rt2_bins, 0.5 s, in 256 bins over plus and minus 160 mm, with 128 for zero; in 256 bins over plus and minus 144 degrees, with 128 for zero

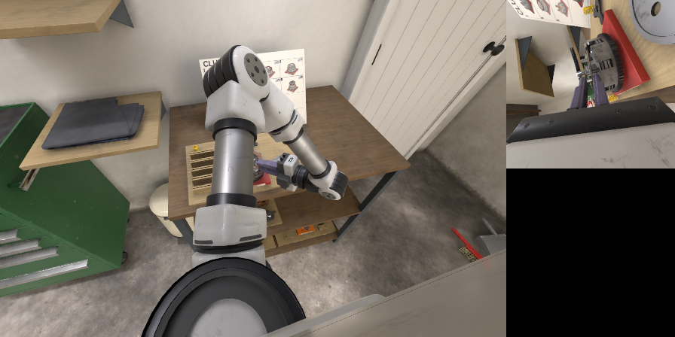R 638 -170 89, 73 65 -23, -17 -15 -97, 12. Camera 243 -22 583, 61 -18 -77, -29 -96 0

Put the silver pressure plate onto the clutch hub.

0 123 123 130 128 128 128 227
